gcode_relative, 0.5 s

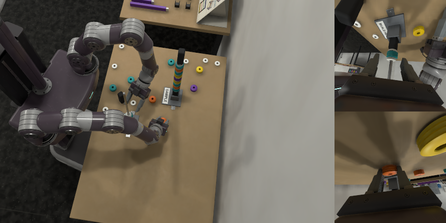R 488 174 19, 0 70 -71, -100 0 0, 37. L 331 135 159, -14 -70 -70, 98 -19 0, 60. Base. Camera 682 -371 1568, -12 36 -93, 92 40 4

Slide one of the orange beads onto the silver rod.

T1 G91 G1 X0.0 Y0.0 Z0.0 A0.0 B0.0 C0.0 S28.0
T2 G91 G1 X-58.4 Y56.4 Z19.8 A0.1 B0.0 C8.5 S60.0
